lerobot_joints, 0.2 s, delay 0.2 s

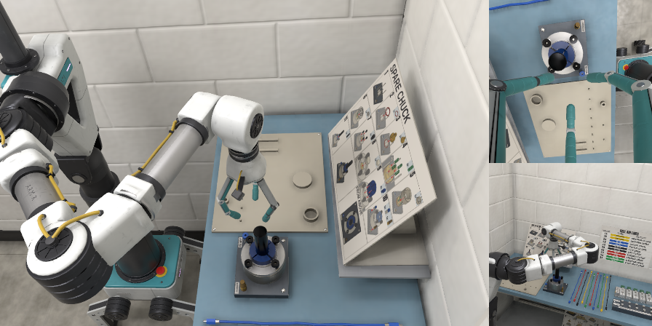R joints 106 57 -97 122 99 -90 -77, 498 -230 201, 0 0 -100, -79 61 0, 59, tips 0 -36 200, 31 18 199, -31 18 200. Torso joints 408. Base. Camera 591 -821 1073, -10 64 -76, 99 5 -9
{"j1.pos": 105.7, "j2.pos": 56.6, "j3.pos": -97.1, "j4.pos": 122.2, "j5.pos": 99.4, "j6.pos": -90.1, "j7.pos": -77.1, "grip.pos": 34, "thumb_x.pos": 0.0, "thumb_y.pos": -36.2, "thumb_z.pos": 199.8, "index_x.pos": 31.2, "index_y.pos": 17.9, "index_z.pos": 199.3, "middle_x.pos": -30.9, "middle_y.pos": 18.3, "middle_z.pos": 199.7, "t1.pos": 408.4, "forward.pos": 0.0, "left.pos": 0.0, "turn_left.pos": 0.0}

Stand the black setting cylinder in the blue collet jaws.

{"j1.pos": 108.2, "j2.pos": 50.1, "j3.pos": -95.1, "j4.pos": 126.3, "j5.pos": 103.8, "j6.pos": -90.0, "j7.pos": -66.4, "grip.pos": 34, "thumb_x.pos": 0.0, "thumb_y.pos": -36.1, "thumb_z.pos": 199.9, "index_x.pos": 31.4, "index_y.pos": 17.9, "index_z.pos": 199.2, "middle_x.pos": -31.2, "middle_y.pos": 18.4, "middle_z.pos": 199.8, "t1.pos": 407.8, "forward.pos": 0.0, "left.pos": 0.0, "turn_left.pos": 0.0}
